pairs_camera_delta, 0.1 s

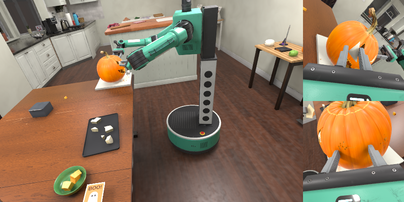R -360 -431 1716, -19 85 -50, -96 -4 29, 70. L -261 -325 1470, -85 -7 52, 29 -89 35, 25. Base. Camera 1489, -12 -84 -54

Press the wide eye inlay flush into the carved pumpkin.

R: position x=+0 y=+3 z=-2 grip=-1 | L: position x=-3 y=-32 z=+28 rotation rx=+0.6 ry=-3.8 rz=+0.2 grip=-2 | base forward=+0 left=+0 turn_left=+0.0
